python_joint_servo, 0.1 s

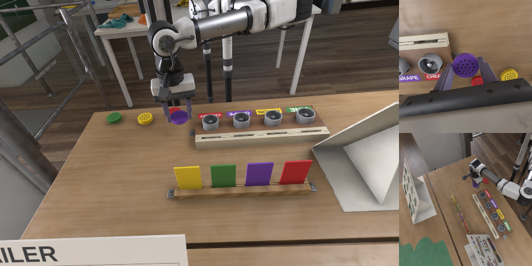R joints -23 98 88 117 81 88 100, 591 -256 86, 0 0 -100, -24 -97 0, 51. Torso joints 632. Base. Camera 1087 -356 478, -70 22 -68, 38 92 -9
arm.servo_j([-0.400, 1.716, 1.533, 2.040, 1.422, 1.537, 1.748])
arm.gripper.move(0.051)
torso.move(0.632)
base.move(0.000, 0.000, 0.000)

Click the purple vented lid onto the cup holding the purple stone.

arm.servo_j([-0.542, 1.722, 1.506, 2.075, 1.404, 1.558, 1.851])
arm.gripper.move(0.036)
